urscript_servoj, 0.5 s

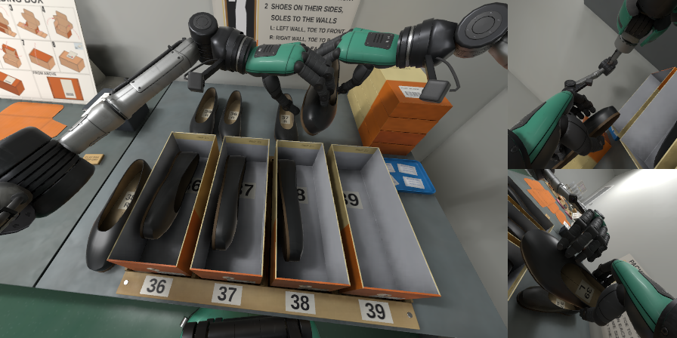R joints 86 75 -67 110 115 -38 -50, 571 -201 186, 47 24 -85, 32 85 41, 50, tips 14 12 124, 21 78 125, 4 76 125, -12 75 121, -27 73 110. L joints 82 15 -60 73 134 -69 -78, 486 -140 192, -17 -66 -74, 42 63 -66, 48, tips 15 -15 124, 21 -78 125, 4 -78 125, -12 -79 122, -27 -81 109. Torso joints 173. Base. Head -5 41. Camera 176 -7 407, 60 -6 -80, -8 -100 2
servoj([1.5031, 1.3136, -1.1617, 1.9144, 2.0025, -0.6672, -0.8662]) # right
rq_move(121) # right
set_thumb([0.014, 0.012, 0.124]) # right
set_index([0.021, 0.078, 0.125]) # right
set_middle([0.004, 0.076, 0.125]) # right
set_ring([-0.012, 0.075, 0.121]) # right
set_little([-0.027, 0.073, 0.110]) # right
servoj([1.4239, 0.2587, -1.0508, 1.2756, 2.3390, -1.2053, -1.3664]) # left
rq_move(128) # left
set_thumb([0.015, -0.015, 0.124]) # left
set_index([0.021, -0.078, 0.125]) # left
set_middle([0.004, -0.078, 0.125]) # left
set_ring([-0.012, -0.079, 0.122]) # left
set_little([-0.027, -0.081, 0.109]) # left
set_torso([0.173])
set_base([0.000, 0.000, 0.0000])
set_head([-0.0797, 0.7107])

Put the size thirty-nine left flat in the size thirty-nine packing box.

servoj([1.5035, 1.3139, -1.1612, 1.9138, 2.0049, -0.6686, -0.8662]) # right
rq_move(161) # right
set_thumb([0.015, 0.048, 0.116]) # right
set_index([0.020, 0.057, 0.121]) # right
set_middle([0.004, 0.064, 0.122]) # right
set_ring([-0.012, 0.069, 0.120]) # right
servoj([1.4071, 0.2271, -1.0619, 1.2673, 2.3159, -1.1806, -1.3750]) # left
rq_move(168) # left
set_thumb([0.015, -0.023, 0.124]) # left
set_index([0.021, -0.068, 0.125]) # left
set_middle([0.004, -0.069, 0.125]) # left
set_ring([-0.012, -0.069, 0.122]) # left
set_little([-0.027, -0.073, 0.109]) # left
